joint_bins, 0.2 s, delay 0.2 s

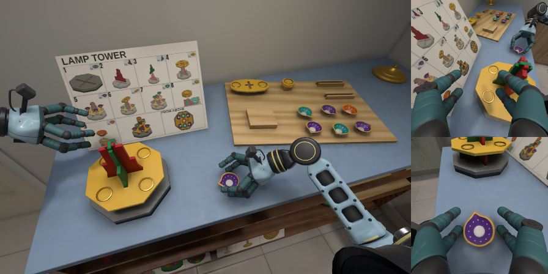R joints -14 31 5 121 81 -78 27, 383 -158 831, 20 79 -58, 97 -25 1, 62, tips 19 -40 131, 19 38 131, -19 40 131, -19 -39 131. L joints 44 54 -32 95 107 -72 39, 534 183 987, 22 -79 -57, -97 -26 0, 62, tips 19 39 131, 19 -39 131, -19 -39 131, -19 38 132. Torso joints 650. Base. Head -15 49. Camera 128 -20 1347, 63 -17 -76, -27 -96 0

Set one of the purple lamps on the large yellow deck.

128 128 128 128 128 128 128 145 128 128 128 128 128 128 128 128 128 128 128 128 134 122 117 149 114 139 155 147 128 128 128 128 128 128 128 128 128 128 128 128 128 128 128 128 128 128
